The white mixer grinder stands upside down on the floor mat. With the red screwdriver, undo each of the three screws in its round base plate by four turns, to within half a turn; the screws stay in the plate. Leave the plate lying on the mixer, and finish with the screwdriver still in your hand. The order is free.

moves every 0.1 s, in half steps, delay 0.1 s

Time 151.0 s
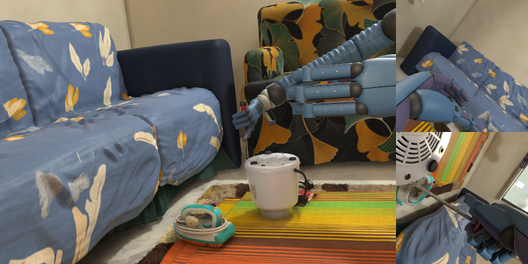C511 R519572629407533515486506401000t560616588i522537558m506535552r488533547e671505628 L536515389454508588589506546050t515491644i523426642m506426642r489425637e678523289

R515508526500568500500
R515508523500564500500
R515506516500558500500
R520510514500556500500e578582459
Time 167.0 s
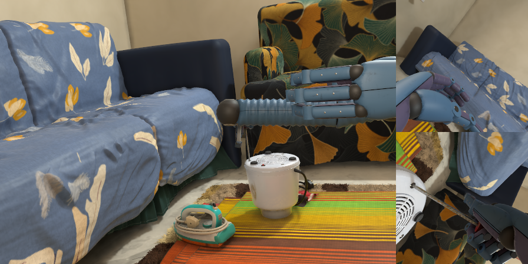C511 R551575632581535547447506585000t560616588i522536558m505535552r488533546e634559560 L536515389454508588589506546050t515491644i523426642m506426642r489425637e678523289

R482514527501420496500
R479514524504420495500
R475514520505420497500e645492590
R470516517504418498500
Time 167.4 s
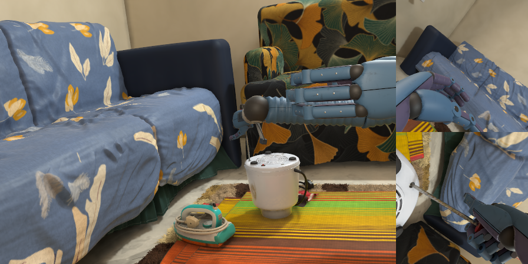C511 R545575639543535583410506544000t560616588i522536558m505535552r488534546e657565569 L536515389454508588589506546050t515491644i523426642m506426642r489425637e678523289

R468516512504418498500
R469516508504418498500
R469516502504418498500
R467516498503418500500
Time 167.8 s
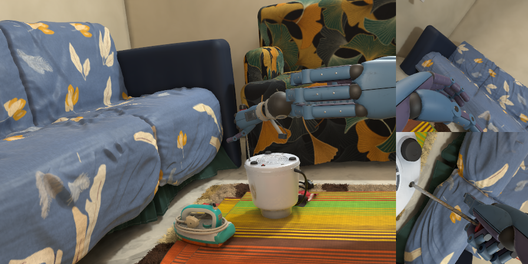C511 R536575642490534594401507488000t560616588i522536558m505535551r488534546e679558587 L536515389454508588589506546050t515491644i523426642m506426642r489425637e678523289

R466516494503418500500e578372633
R470516492502422501500e557356630
R478516492502434501500
R485516490502446501500
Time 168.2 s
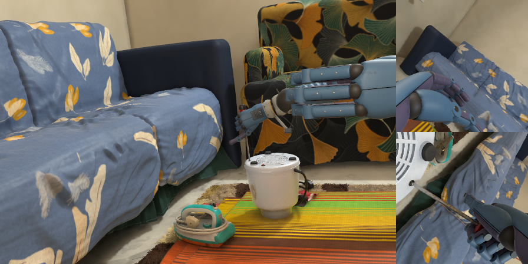C511 R526575639443534575422507438000t560616588i522536558m505535551r488534547e688536611 L536515389454508588589506546050t515491644i523426642m506426642r489425637e678523289

R485518490502452501500
R485516490500452503500
R488516487500450503500e504404548 L498504499
R487516484499450502500e505428534
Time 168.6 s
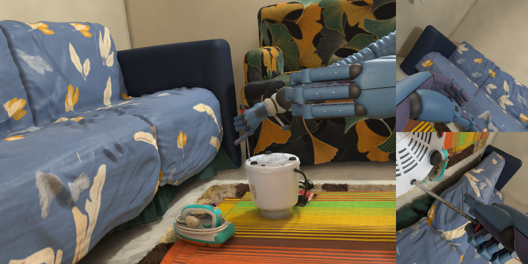C511 R522575636421533552447507415000t560616588i522536558m505535551r488534547e683514625 L536515389454508588589506546050t515491644i523426642m506426642r489425637e678523289

R489518482500444500500e502448523
R488518477500432500500
R491518474502424501500 L497504503
R493518471500420503500
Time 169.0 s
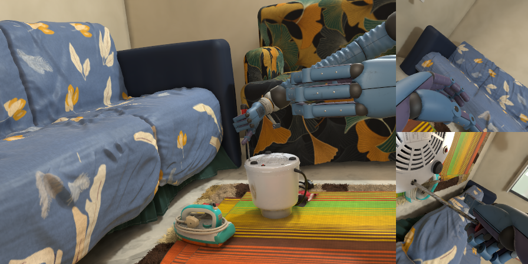C511 R519575629407534514487507401000t560616588i522536558m506535552r488534546e674506627 L536515389454508588589506546050t515491644i523426642m506426642r489425637e678523289

R497518473499424502500
R497518479500436500500
R498512487502454501500
R497496495500476503500
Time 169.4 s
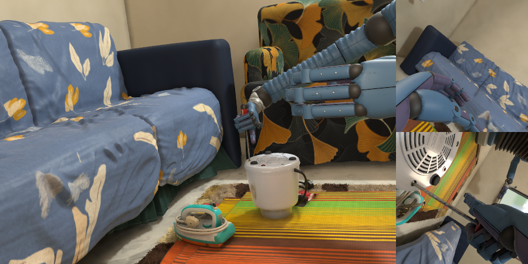C511 R519575621411534469535506407000t560616588i522537558m506535552r488533546e654507622 L536515389454508588589506546050t515491644i523426642m506426642r489425637e678523289

R496484505500502503500
R495486515500530503500
R498498524500554503500e638450560
R500508531499572502500
